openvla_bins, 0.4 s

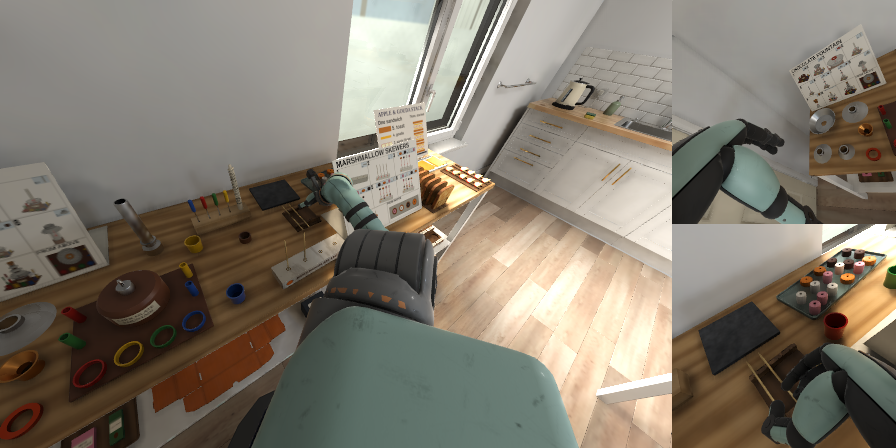R -124 -62 782, -84 43 33, 23 -27 93, 7, tips 15 25 90, 15 53 91, 5 37 62. L -405 120 -39, -10 72 69, 95 28 -15, 81, tips 13 10 103, 18 -89 104, 3 -90 105. Base. Head -73 42. Camera 617, 10 -72 -69

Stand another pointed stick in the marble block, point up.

120 124 150 105 179 110 21 128 128 128 128 128 128 128 128 128 128 128 128 128 128 128 255 128 128 128 128 128 128 128 128 128 128 128 128 128 128
